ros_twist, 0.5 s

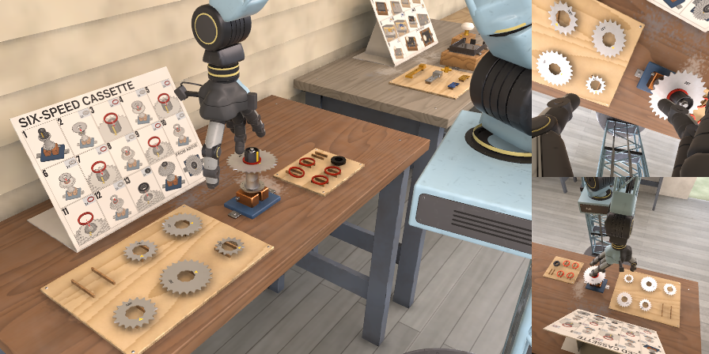R 568 171 170, 0 0 -100, 18 -98 0, 123, tips 0 -76 176, 30 125 157, 0 70 178, -30 125 157. Camera 19 995 693, 42 -76 -50, -87 -49 0

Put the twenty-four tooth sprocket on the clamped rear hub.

twist: {linear: {x: -0.018, y: 0.183, z: -0.112}, angular: {x: 0.00, y: 0.00, z: 0.65}}
gripper: {position: 0.104}
thumb: {thumb_x: 0.000, thumb_y: 0.005, thumb_z: 0.001}
index: {index_x: 0.000, index_y: 0.000, index_z: 0.000}
middle: {middle_x: 0.000, middle_y: -0.018, middle_z: 0.002}
ring: {ring_x: 0.000, ring_y: 0.000, ring_z: 0.000}
